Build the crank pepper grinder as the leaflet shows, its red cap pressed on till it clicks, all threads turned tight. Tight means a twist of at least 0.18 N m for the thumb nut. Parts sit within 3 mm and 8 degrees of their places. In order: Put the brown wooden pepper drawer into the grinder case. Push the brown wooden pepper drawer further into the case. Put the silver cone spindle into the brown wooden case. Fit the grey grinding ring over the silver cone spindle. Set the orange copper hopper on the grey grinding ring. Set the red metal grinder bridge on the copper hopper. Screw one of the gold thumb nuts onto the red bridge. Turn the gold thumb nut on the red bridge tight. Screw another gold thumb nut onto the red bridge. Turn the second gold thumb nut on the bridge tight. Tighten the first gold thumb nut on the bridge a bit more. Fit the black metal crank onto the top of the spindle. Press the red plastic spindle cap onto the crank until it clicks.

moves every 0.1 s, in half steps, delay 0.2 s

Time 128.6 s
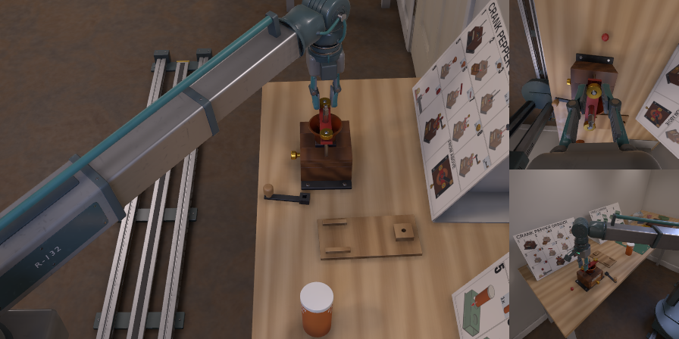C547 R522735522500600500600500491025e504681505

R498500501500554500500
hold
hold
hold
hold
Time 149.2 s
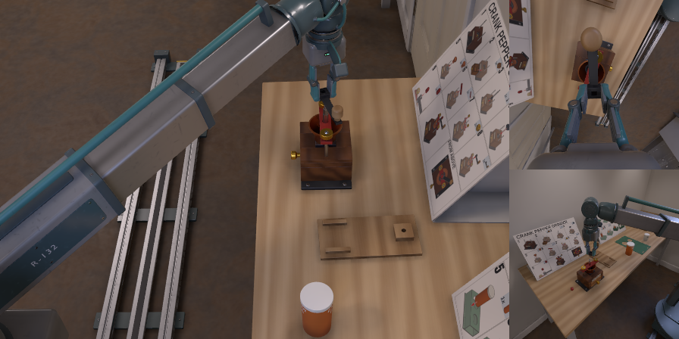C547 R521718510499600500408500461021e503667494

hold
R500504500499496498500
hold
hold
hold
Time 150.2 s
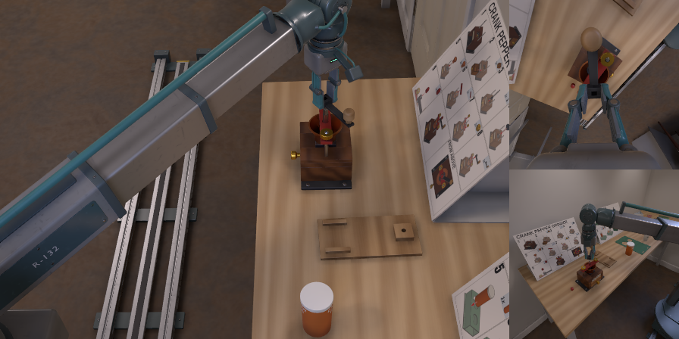C547 R522724510500600500416500446021e503672495

R500516500
hold
hold
hold
hold
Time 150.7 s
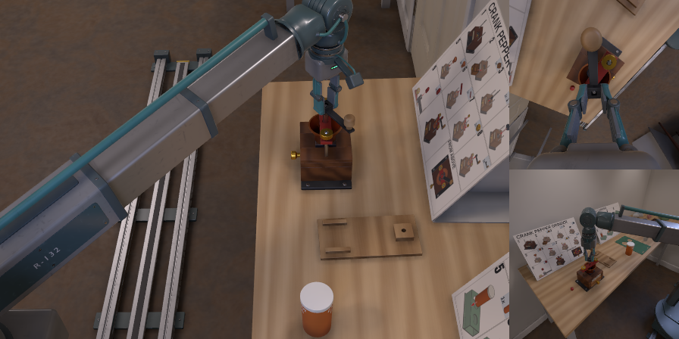C547 R522727510500600500416500446021e503675495

R500504500
R500508500
R500512500
R500514500
R500512500
R500510500
hold
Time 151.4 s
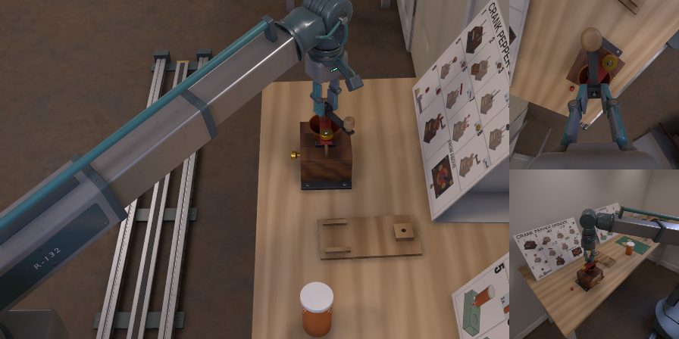C547 R522729510500600500416500446021e503676495

R500502500500500500517
hold
hold
hold
hold
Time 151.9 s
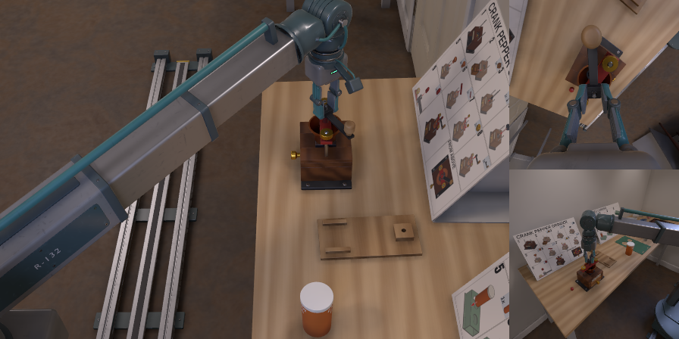C547 R522730510500600500416500446032e503677495

hold
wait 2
R500488500500498500500
R501474504500494500500
R503450519500488500500
R507434539500480500496
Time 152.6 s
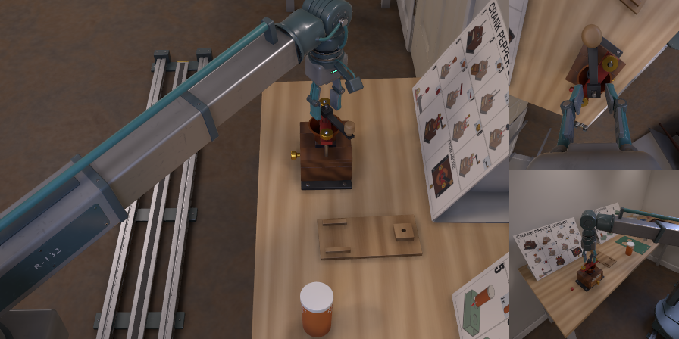C547 R522728510500600500416500445039e503676495

R514440570500472500500
R520464598500464500500
R522506611500462500500
R522546608501462502500
R517582590501468502500
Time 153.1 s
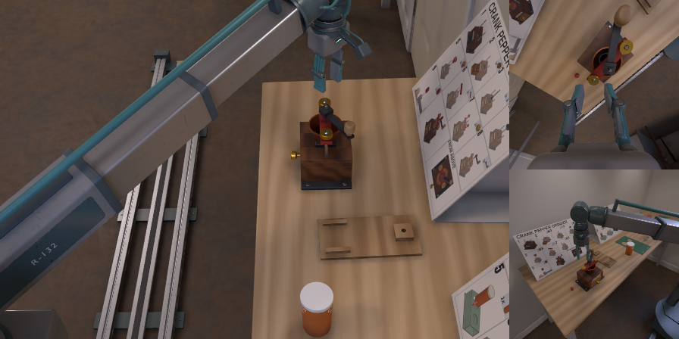C547 R525719525500600499429500430035e507667508

R513606573500474500500
R510618554502480499500
R507626539502484499500
R504622524502488499500
R503610515500490500500
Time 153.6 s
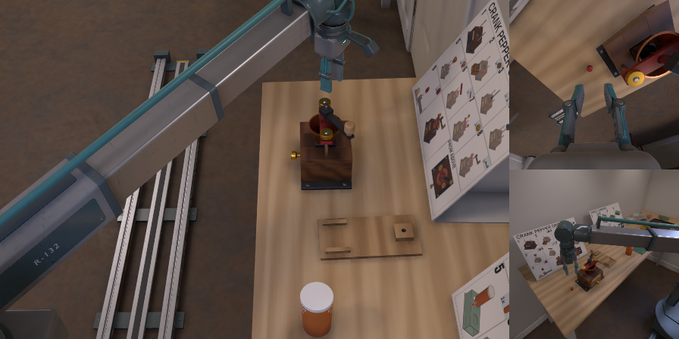C547 R528740540500600500444500417035e510686522

R502586506
R499560503
R500532500
R500516500
hold
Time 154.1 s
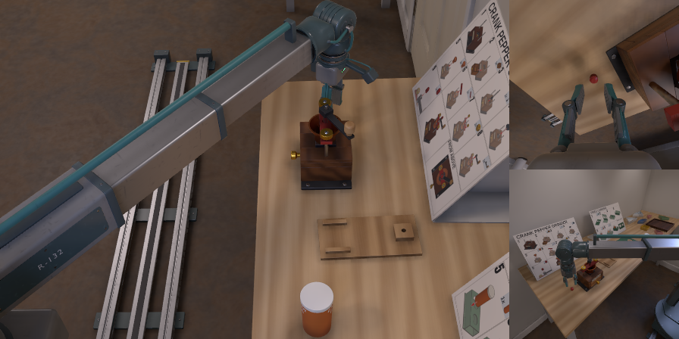C547 R528757542500600500447500415035e510701524

hold
hold
R500506500
R500516500
R500532500
R500544500
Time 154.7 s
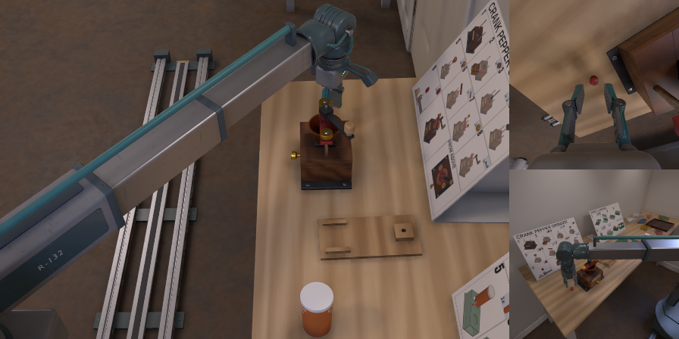C547 R528759542500600500447500415035e511703524

R500544500
R500536500
R500524500
hold
R500506500
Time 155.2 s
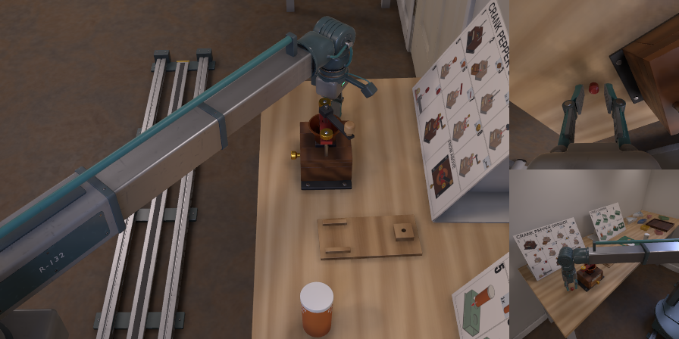C547 R528767542500600500447500415035e511709524

hold
R500500500500500500473
hold
hold
hold
hold
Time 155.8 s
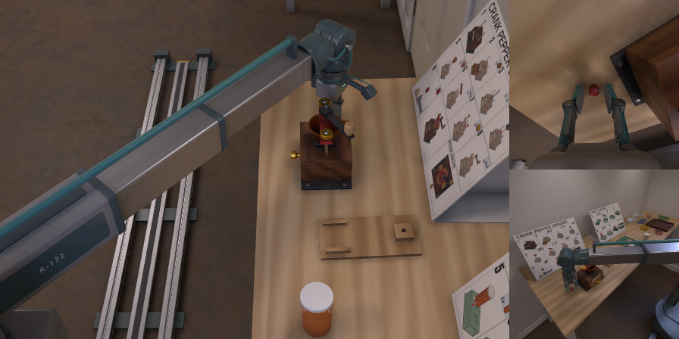C547 R528767542500600500447500415033e511710524

hold
hold
hold
hold
hold
